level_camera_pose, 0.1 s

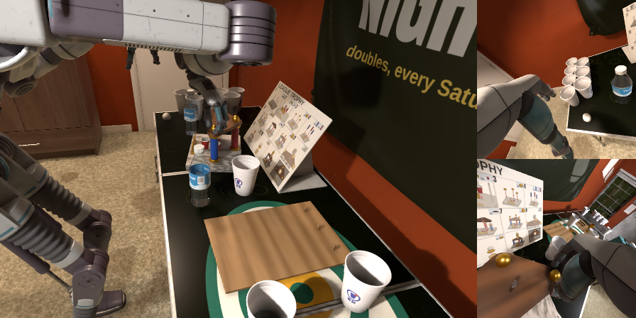R -67 447 962, 1 100 -1, 62 -1 -79, 36, tips 20 30 153, 34 86 154, 9 86 154. L -417 340 1364, 1 100 2, -69 3 -72, 119, tips 21 14 152, 30 -130 154, 6 -130 154. Base. Camera 624, 2 52 86, 100 -5 0
R483612490501600499562499421036t500500500i500500500m500500500 L396585591501600502431503428119t500500500i500500500m500500500 B500500500

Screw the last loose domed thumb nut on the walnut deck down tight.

R483612491501600500585499448036t500501500i500501500m500500501
